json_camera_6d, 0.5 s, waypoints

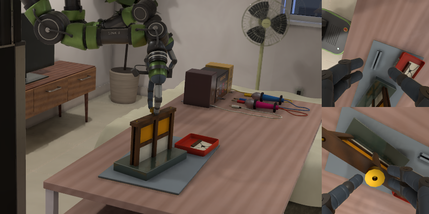R -18 1 1739, -7 95 31, -15 -31 94, 39, tips 0 -29 145, 12 27 146, -12 27 146. L -4 -135 2026, -6 96 28, 99 9 -10, 40, tips 0 29 146, 12 -28 147, -12 -28 146. Base. Camera 700, 6 -96 -28
{"right": {"position": [-0.018, 0.001, 1.739], "rotation": [-0.987, -0.023, -0.162, -0.147, -0.313, 0.938], "gripper": 0.039, "thumb": [0.000, -0.029, 0.145], "index": [0.012, 0.027, 0.146], "middle": [-0.012, 0.027, 0.146]}, "left": {"position": [-0.004, -0.135, 2.026], "rotation": [0.117, -0.271, 0.956, 0.991, 0.090, -0.096], "gripper": 0.040, "thumb": [0.000, 0.029, 0.146], "index": [0.012, -0.028, 0.147], "middle": [-0.012, -0.028, 0.146]}, "base": [0.000, 0.000, 0.000]}

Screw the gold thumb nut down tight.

{"right": {"position": [-0.019, 0.001, 1.739], "rotation": [-0.874, 0.081, -0.479, -0.481, -0.292, 0.827], "gripper": 0.024, "thumb": [0.000, -0.022, 0.145], "index": [0.012, 0.020, 0.147], "middle": [-0.012, 0.020, 0.146]}, "left": {"position": [-0.004, -0.135, 2.026], "rotation": [0.117, -0.271, 0.955, 0.991, 0.090, -0.096], "gripper": 0.039, "thumb": [0.000, 0.029, 0.146], "index": [0.012, -0.028, 0.147], "middle": [-0.012, -0.028, 0.146]}, "base": [0.000, 0.000, 0.000]}
